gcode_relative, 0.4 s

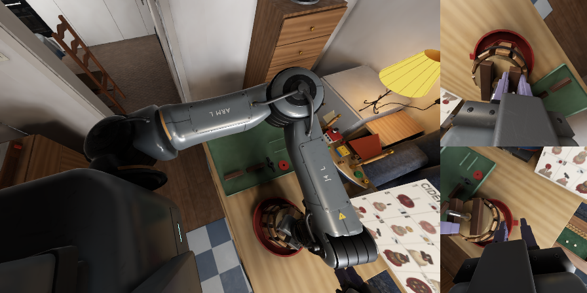R 500 -195 247, 42 44 -79, 72 -69 0, 30. L 390 -47 212, 0 1 -100, -59 81 1, 23. Base. Camera 180 59 824, 14 42 -90, 95 -32 0

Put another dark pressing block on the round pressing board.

T2 G91 G1 X1.3 Y-0.8 Z-5.0 A-0.2 B0.1 C0.3 S0.0
